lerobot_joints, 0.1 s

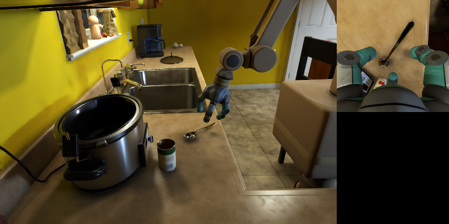R joints 89 39 157 0 72 -132, 41 -528 73, 1 -31 -95, 73 65 -20, 71, tips 0 -45 119, 40 23 119, -40 23 119. Torso joints 227. Camera 794 -643 446, -90 -5 -43, -3 100 -5
{"j1.pos": 89.0, "j2.pos": 39.5, "j3.pos": 157.2, "j4.pos": 0.5, "j5.pos": 72.0, "j6.pos": -132.4, "grip.pos": 53, "thumb_x.pos": 0.0, "thumb_y.pos": -44.7, "thumb_z.pos": 119.3, "index_x.pos": 40.1, "index_y.pos": 23.1, "index_z.pos": 119.4, "middle_x.pos": -40.1, "middle_y.pos": 23.1, "middle_z.pos": 119.4, "t1.pos": 226.8}

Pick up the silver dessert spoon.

{"j1.pos": 87.9, "j2.pos": 42.8, "j3.pos": 152.5, "j4.pos": 0.0, "j5.pos": 79.7, "j6.pos": -131.8, "grip.pos": 37, "thumb_x.pos": 0.0, "thumb_y.pos": -33.2, "thumb_z.pos": 119.3, "index_x.pos": 30.1, "index_y.pos": 17.1, "index_z.pos": 119.4, "middle_x.pos": -30.0, "middle_y.pos": 17.1, "middle_z.pos": 119.4, "t1.pos": 226.8}
